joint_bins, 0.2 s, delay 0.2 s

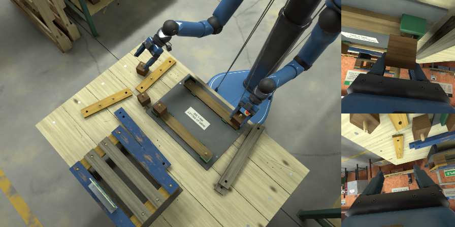R joints 6 25 99 1 -72 0, 725 -281 209, 79 -7 -61, 9 100 1, 81. L joints 0 -15 126 -7 -59 8, 506 240 93, 79 10 -61, -13 99 -1, 57. Torso joints 708. Base. Camera 1069 422 1328, -23 -31 -92, -80 60 0

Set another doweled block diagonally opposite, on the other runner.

128 128 128 128 128 128 221 127 128 124 125 132 132 129 128 128 128 128
